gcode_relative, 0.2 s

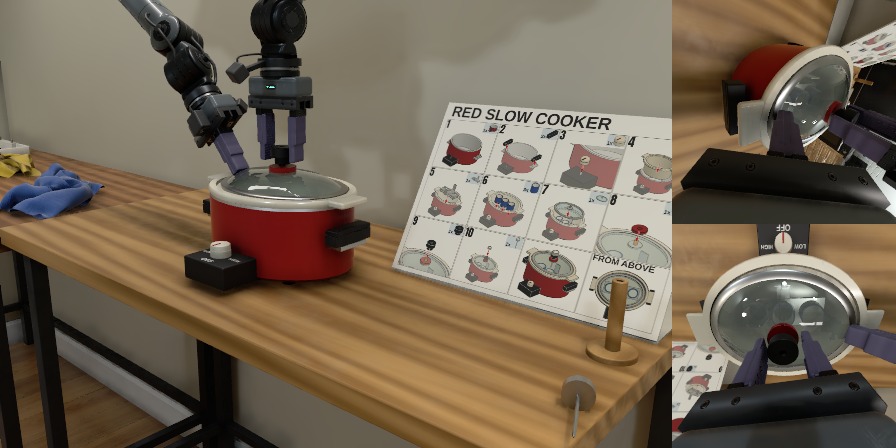R 337 -145 190, 0 -1 -100, -24 97 -1, 47. L 330 -33 154, 3 -65 -76, 4 -76 65, 0. Base. Camera -361 -991 369, 67 69 -26, 72 -70 0

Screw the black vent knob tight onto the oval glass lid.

T2 G91 G1 X0.0 Y0.1 Z-2.0 A0.0 B0.0 C0.0 S0.5
